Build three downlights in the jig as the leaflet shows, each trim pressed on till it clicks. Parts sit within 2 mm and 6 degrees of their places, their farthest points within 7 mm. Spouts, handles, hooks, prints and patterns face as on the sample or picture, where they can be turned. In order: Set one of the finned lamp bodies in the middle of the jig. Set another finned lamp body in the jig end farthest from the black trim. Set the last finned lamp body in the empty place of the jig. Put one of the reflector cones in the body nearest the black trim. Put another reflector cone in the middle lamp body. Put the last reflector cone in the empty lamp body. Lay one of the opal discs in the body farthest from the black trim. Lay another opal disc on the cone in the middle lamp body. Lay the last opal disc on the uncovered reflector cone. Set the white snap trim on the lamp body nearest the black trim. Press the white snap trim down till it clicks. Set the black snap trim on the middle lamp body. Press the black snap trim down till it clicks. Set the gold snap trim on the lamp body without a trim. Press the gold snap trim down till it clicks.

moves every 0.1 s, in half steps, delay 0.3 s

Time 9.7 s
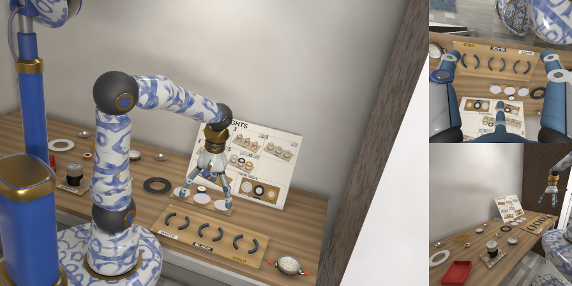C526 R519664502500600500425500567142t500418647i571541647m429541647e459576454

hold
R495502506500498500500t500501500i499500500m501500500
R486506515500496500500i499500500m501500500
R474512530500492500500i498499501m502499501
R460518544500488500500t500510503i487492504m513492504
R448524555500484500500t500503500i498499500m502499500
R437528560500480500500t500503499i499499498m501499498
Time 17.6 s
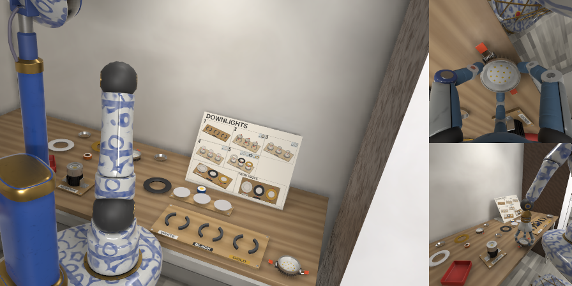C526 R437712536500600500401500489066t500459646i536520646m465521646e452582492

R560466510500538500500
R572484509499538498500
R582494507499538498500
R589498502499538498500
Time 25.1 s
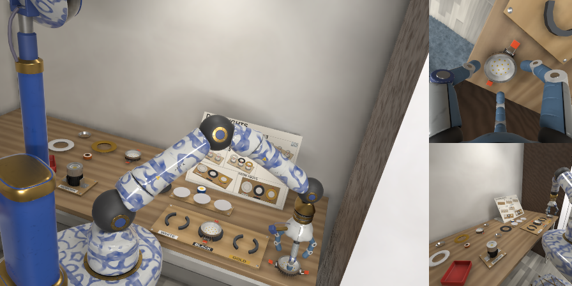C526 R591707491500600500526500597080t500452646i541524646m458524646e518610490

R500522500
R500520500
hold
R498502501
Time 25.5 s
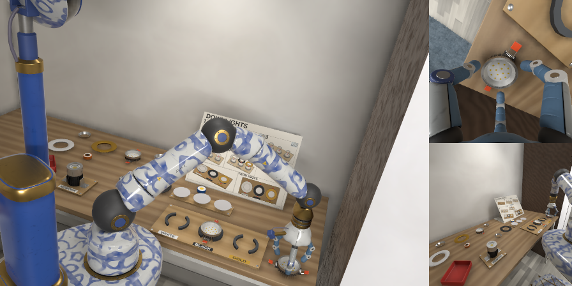C526 R591713491500600500526500597080t500452646i541524646m458524646e520612491

hold
Rt500505500i495497500m505497500
Rt500511500i491494500m510494500
Rt500511500i490494500m510494500
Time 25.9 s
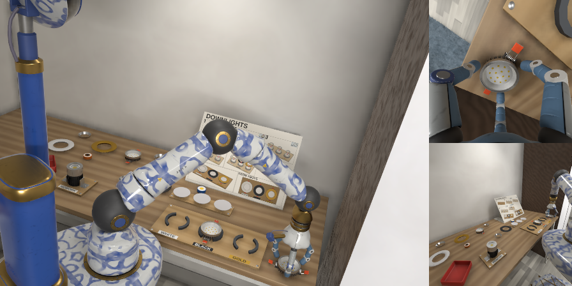C526 R591715491500600500526500597080t500452646i541524646m458524646e520613491

Rt500503500i496497500m504497500
Rt500508498i490494497m512492497
Rt500514496i482489494m520487494
Rt500515496i481490494
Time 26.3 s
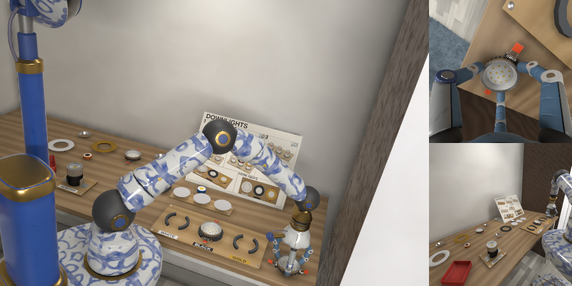C526 R591715491500600500526500597068t500458647i536521647m463522647e520613491

Rt500515496
Ri482491495
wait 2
R500486500500498500500
R500470500500494500500
R498460501500482500500
R495458503500470500500
R492462506500462500500
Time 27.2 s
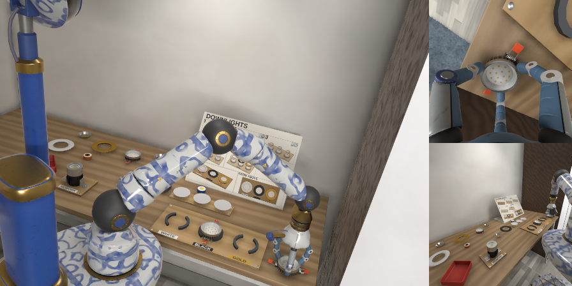C526 R591714491500600500525500597066t500459646i534520646m464522646e520612491

R486466507498460501500e482480498
R479470512498462501500e480478502
R475474517500462500500m519487494
R469480519500462500500
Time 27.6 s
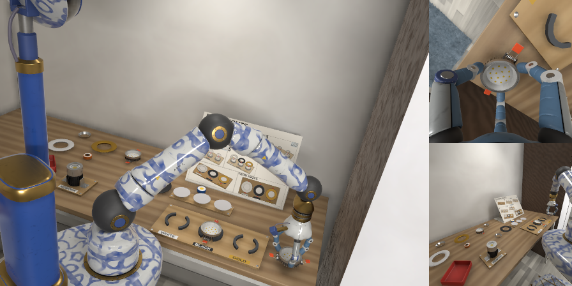C526 R590706492500600500506500600066t500459646i534520646m464522646e517608489

R464486522501462502500
R459490526501462502500
R455494526500462500500
R453498527500462500500
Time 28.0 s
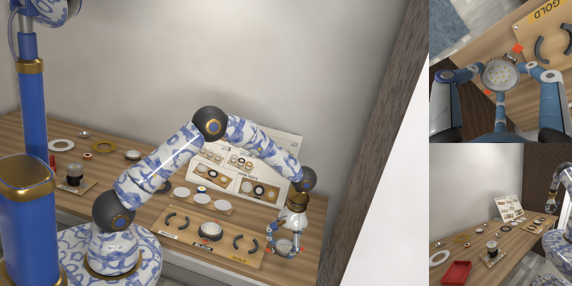C526 R585700495500600500477500597066t500459646i534520646m464521646e512602489

R453498527500462500500
R452500528498462501500
R450500530498462501500
R453504527501462502500
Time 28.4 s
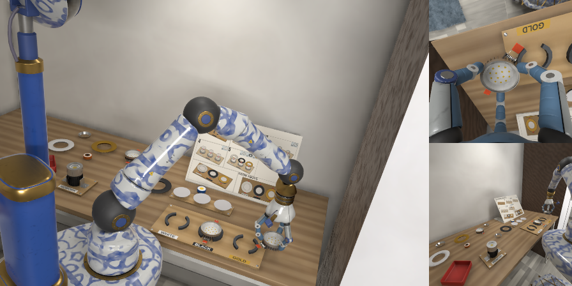C526 R577699500500600500454500589066t500459646i534520646m464521646e506597488

R458508524501462502500
R463514521500462500500
R469518519500462500500
R479522512501464502500
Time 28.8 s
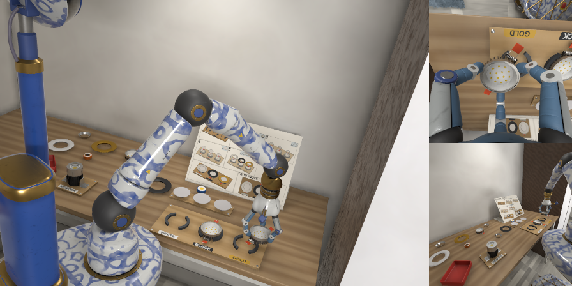C526 R566700506500600500431500572066t500459646i534520646m464521646e500593487

R486526507501464502500m519486494e505506507
R491526504500470500500e506508508
R494524502500480500500
R500514500500490500500
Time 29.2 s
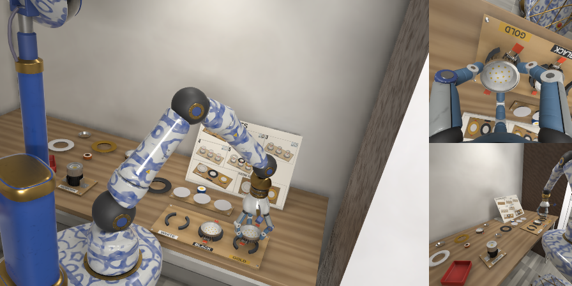C526 R559704510500600500412500547066t500459646i534520646m464521646e499592487

hold
hold
hold
hold
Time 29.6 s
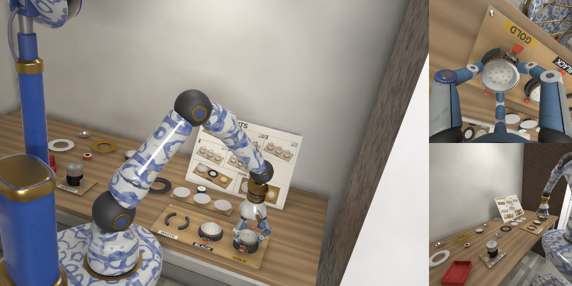C526 R558709511499600500405500532066t500459646i534520646m463521646e501593488

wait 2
R499508496
R498516494
R498518494
R498516497
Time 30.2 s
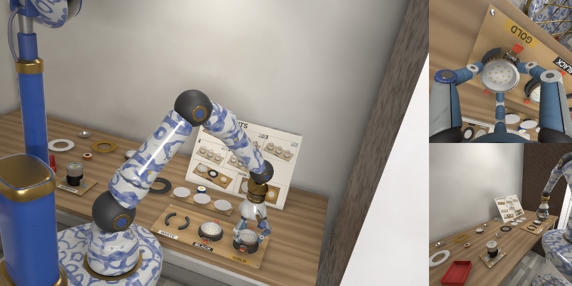C526 R558709511500600500405500532066t500458646i534520646m463521646e501593488

R499510498
Rt500511498i487493497m515490496
Rt500504499i496498499m505497499
Rt500499500i501500500m499500500
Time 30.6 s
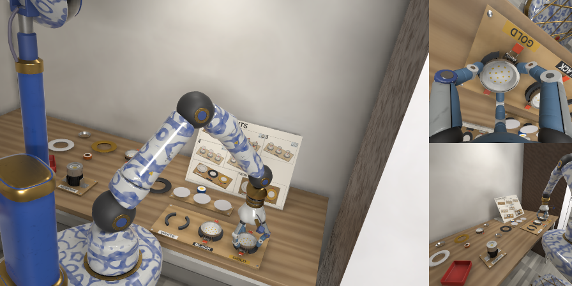C526 R557713510499600500405499532066t500458646i534520646m463521646e502595488

Rt500499500i501501500m499501500
Rt500498500i501501500m499501500
Rt500498500i502501500m498501500
Rt500496500i506503500m496502500
Ri505503500
Rm499501500
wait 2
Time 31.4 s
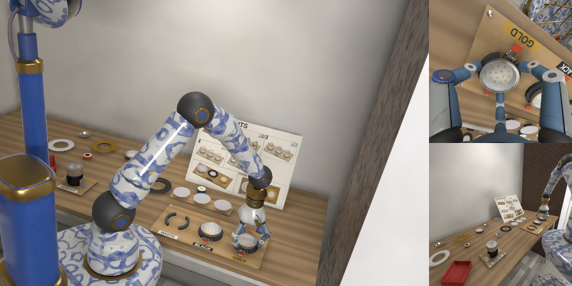C526 R557713510500600500405500532076t500454646i538522646m459523646e502595489

hold
R500496500
R500486500e498484501
R500470500e501468502
R500456500e500456500
R500446500e495452496
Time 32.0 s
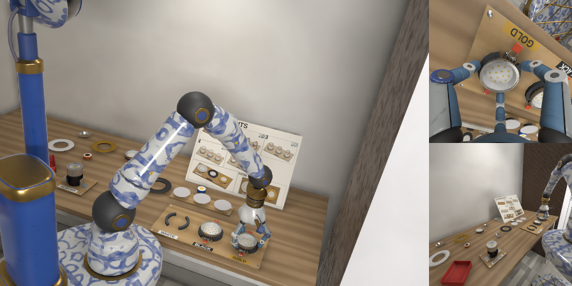C526 R557712510500600500405500532079t500452646i541524646m458524646e502595488

R500448500e493454497
R500456500e497458499
R500462500e501460502
R500462500e501460502
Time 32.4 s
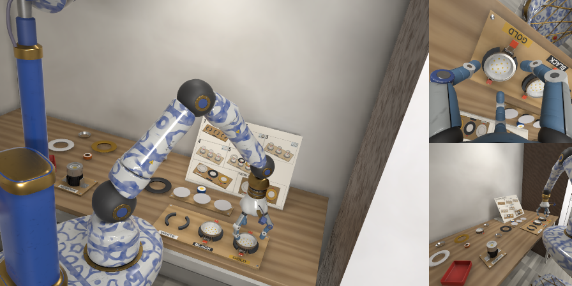C526 R557702510500600500405500532079t500452646i541524646m458524646e502586488

R500460500e500458500
R500458500e500458500
R500464500e503460501
R500476500e507468503
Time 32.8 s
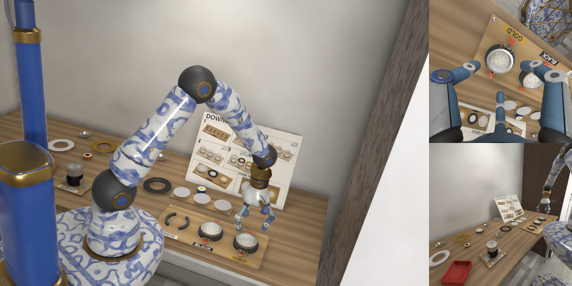C526 R557693510500600500405500532079t500452646i541524646m458524646e502577488

hold
hold
hold
hold
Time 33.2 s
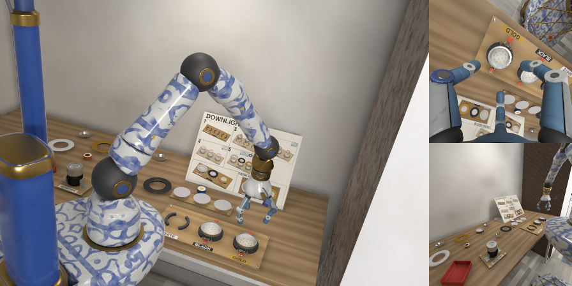C526 R557687510499600500405500532079t500452646i541524646m458524646e502569489

hold
B501501501
B503505508
B507513520
B511521533
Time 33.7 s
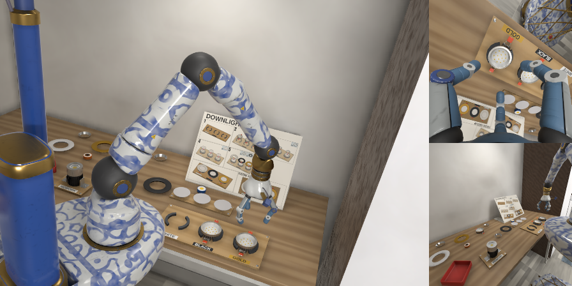C526 R557687510500600500405500532079t500452646i541524646m458524646e502569489

B515529545
B519536555
B521542563
B523546570
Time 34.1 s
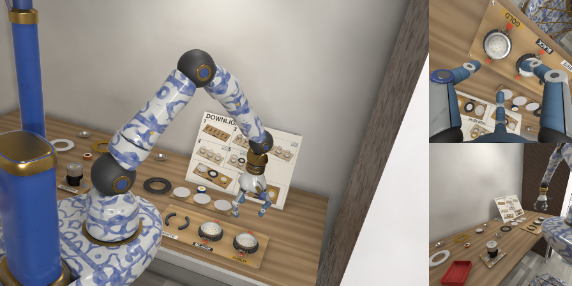C526 R552687521499600500404499527079t500452646i541524646m459524646e498569497

B524549575
B525551578
B524551578
B524549575
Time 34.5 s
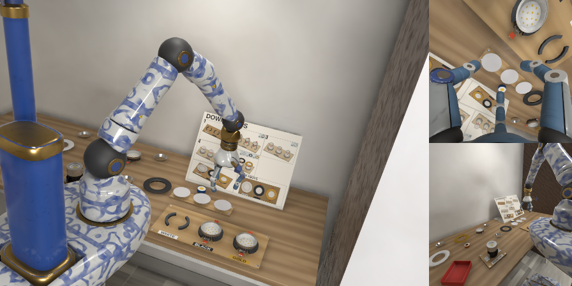C526 R530687557499600500400499509079t500452646i541524646m459524646e481569523

B523547571
B521542564
B519537557
B516530547
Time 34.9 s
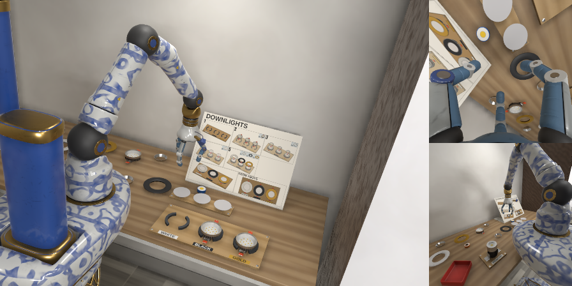C526 R493687594500600500401500486079t500452646i541524646m459524646e453569551

B512522535
B508514522
B503506510
hold
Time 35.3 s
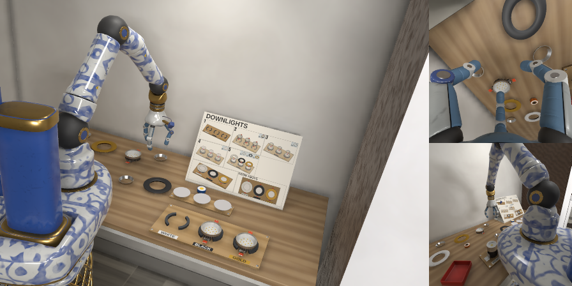C526 R460687617500600499405500469079t500452646i541524646m459524646e429569567

hold
hold
hold
hold
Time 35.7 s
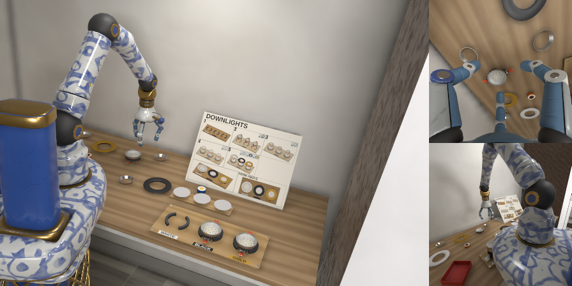C526 R452687621500600500406500465079t500452646i541524646m459524646e423569570

hold
R493506507500506500500
R487512516500514500500
R478520528500522500500
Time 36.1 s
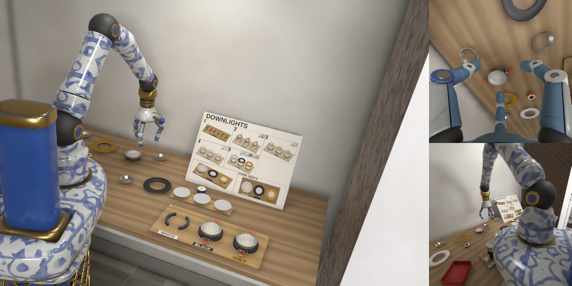C526 R452687621500600500406500465079t500452646i541524646m459524646e423569570

R471528535500528500500
R463534542500530500500
R462538543502530499500i501500500
R464540539502532499500
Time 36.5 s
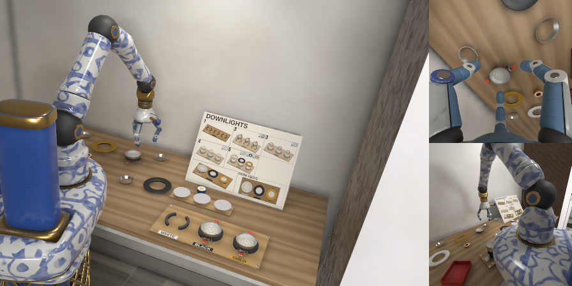C526 R449690625500600500403500477079t500452646i541524646m459524646e421571573

R469540536500534500500t500499500
R478540528500534500500
R485538517502532499500
R491530508502524499500
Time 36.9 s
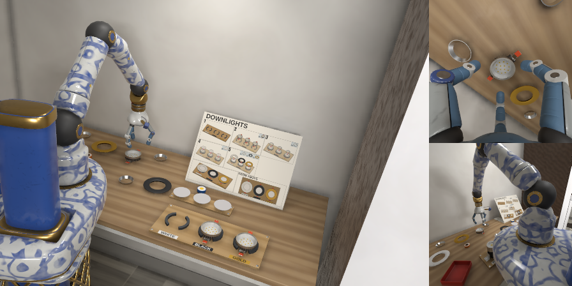C526 R441699634500600500400500500079t500452646i541524646m459524646e417578581

R497522502501514502500
R500512500501506502500
hold
R500500500
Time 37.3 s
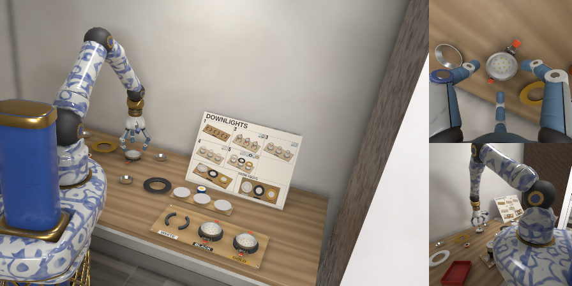C526 R438706637500600499402500520080t500452646i541524646m459524646e414584587

hold
hold
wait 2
R497510499
R496522498
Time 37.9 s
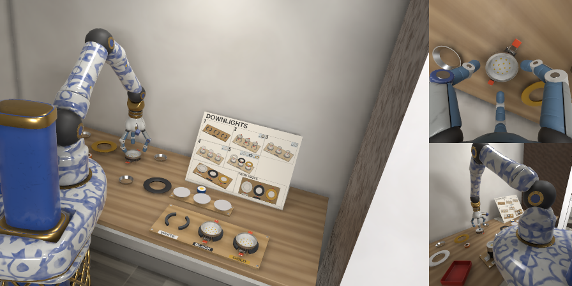C526 R438707637500600500402500522080t500452646i541524646m459524646e414585588

R496528498
R496526498
R497524499
R500520500
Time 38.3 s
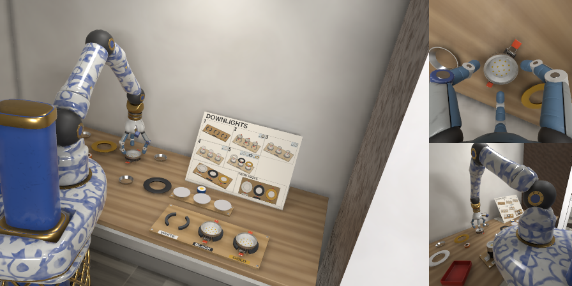C526 R437710637500600500402500522080t500452646i541524646m459524646e414586588

R500512500
hold
hold
Rt500503500i498499500m502499500
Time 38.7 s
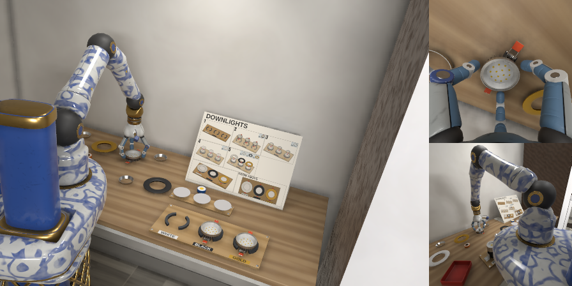C526 R437715637500600500402500522080t500452646i541524646m459524646e415590590

Rt500508500i493496500m507496500
Rt500512500i490494500m510494500
Rt500502500i497498500m503498500
Rt500505499i492495499m508495499
Rt500511497i484491495m516491495
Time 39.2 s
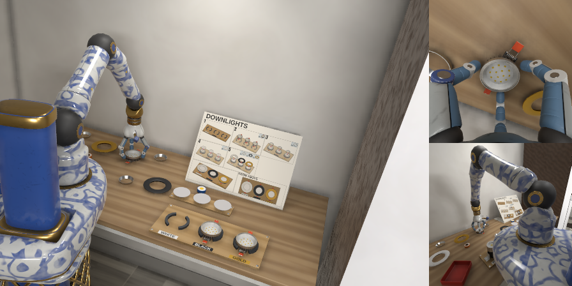C526 R437715637500600500402500522075t500454646i539523646m460523646e415590591

Rt500516496i480488494m521488494
Rm520489494
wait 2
R500484500i481490494
R502468499m519489494
R504444495e485466479
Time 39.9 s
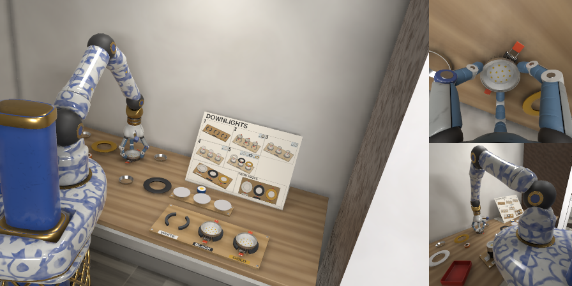C526 R437715637500600500402500522066t500458646i536520646m464520646e415590591

R508428487
R519428465500502500500
R534438440
R545462421499502498500
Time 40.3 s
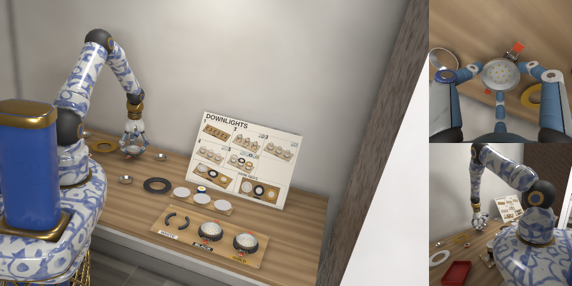C526 R437707637500600500402500522066t500458646i535520646m464520646e414586588

R551484409499502498500
R556496401498504501500
R557498400
R556498401497502499500
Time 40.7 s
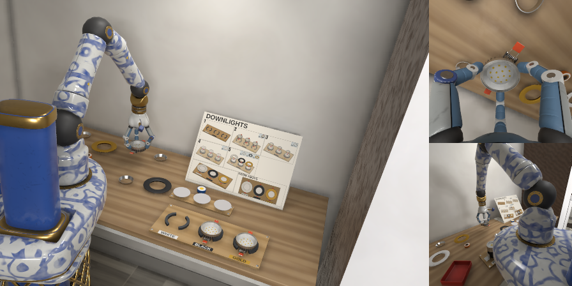C526 R445696623500600501403500523066t500458646i535520646m464520646e415574578

R554498402499502498500
R554498402e532484461
R556500401498502501500
R554500402497504499500
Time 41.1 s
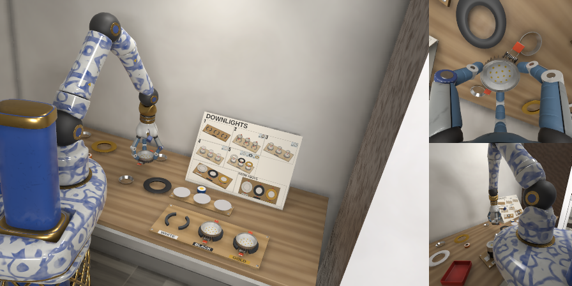C526 R456696604500600500403500525066t500458646i535520646m464520646e424568568

R554498402
R554498402
R556500401498502501500
R556500401i482489494
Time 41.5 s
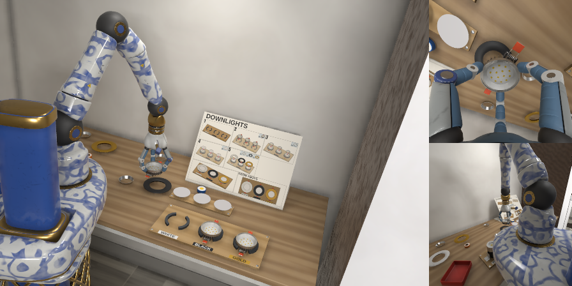C526 R469696581500600500404500527066t500458646i535520646m464520646e432565559

R554500402499502498500
R555498404499504498500
R555500404e543504439
R555510407500502500500e549510427
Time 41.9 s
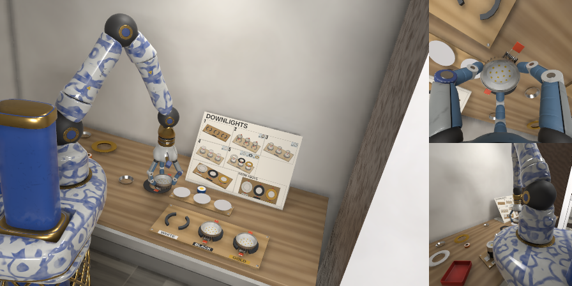C526 R481696559499600500404499528066t500458646i535520646m464520646e440564549

R549522413500502500500e553518429
R536540436e555530443
R524552461499502498500e554536458
R510548483e541532474
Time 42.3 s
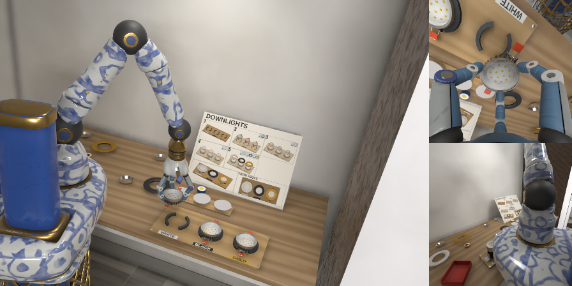C526 R493697539500600500405500530066t500458646i535520646m464520646e450565536

R504534495502502499500
R498516501
hold
hold
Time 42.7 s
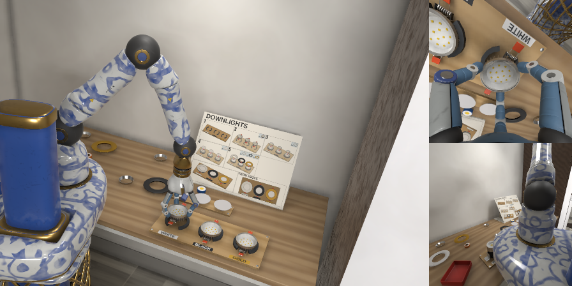C526 R498707531500600500405500532066t500458646i535520646m464520646e461572526

R500500500
hold
hold
hold
R502504496500502500500
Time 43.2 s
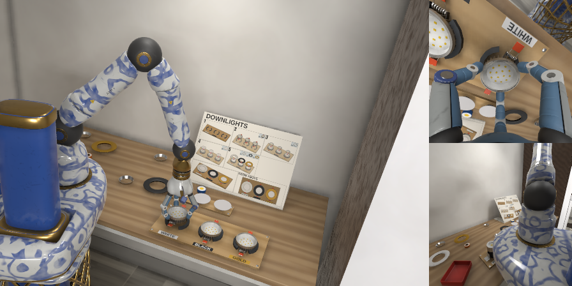C526 R497709531500600500405500532066t500458646i535520646m464520646e462573525

R504512495
R503514498500502500500
R502514499
R500512500
R500510500
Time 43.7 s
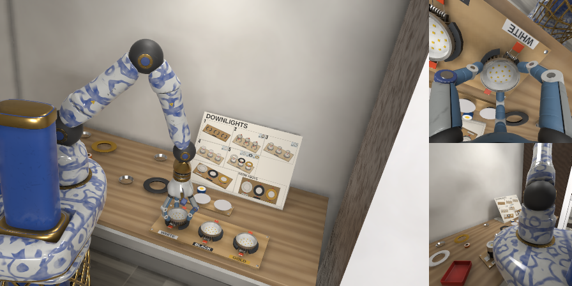C526 R498711531500600500406500533066t500458646i535520646m464520646e464574525

R500506500
Rt500511498i486492497m514491496
Rt500504499i495497499m505497499
Rt500499500i501500500m499500500
